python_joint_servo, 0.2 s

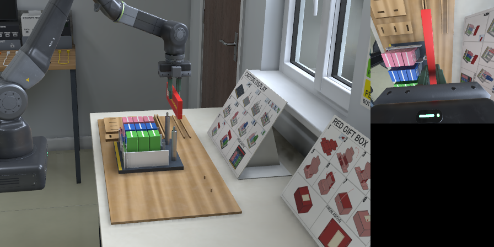R joints -20 43 69 0 68 -70, 623 131 1016, 1 0 -100, 100 -1 1, 15. Torso joints 492. Base. Camera 285 -1617 1575, 20 92 -35, 98 -20 2
arm.servo_j([-0.341, 0.747, 1.207, 0.001, 1.180, -1.224])
arm.gripper.move(0.015)
torso.move(0.492)
base.move(0.000, 0.000, 0.000)

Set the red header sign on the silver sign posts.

arm.servo_j([-0.262, 0.695, 1.305, -0.004, 1.138, -1.302])
arm.gripper.move(0.007)
